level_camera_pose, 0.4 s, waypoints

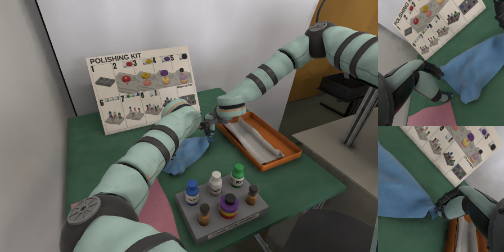R 76 488 631, 0 100 0, -35 0 94, 0, tips 14 37 102, 18 49 105, 3 43 105. L -69 450 500, 0 100 0, 63 0 -78, 44, tips 13 -11 104, 18 -67 106, 4 -68 105. Base. Camera 532, 0 58 82, 100 0 0
R519622408500600500465500594000t500500500i500500500m500500500 L483613375500600500563500422044t500500500i500500500m500500500 B500500500

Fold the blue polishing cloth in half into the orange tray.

Rt500512495i498488496m500497498 L484615376500600500563500422044i500499500
